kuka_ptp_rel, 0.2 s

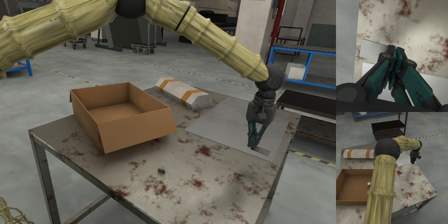R joints 118 20 -45 65 -144 61 124, 756 -784 903, 1 -1 -100, 4 100 0, 1. Torso joints 588. Camera 23 -912 1304, 75 52 -41, 59 -81 5

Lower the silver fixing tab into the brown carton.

PTP_REL {A1 3.65, A2 -3.75, A3 0.92, A4 6.48, A5 -1.04, A6 -2.10, A7 -0.89}
GRIP(0.0)
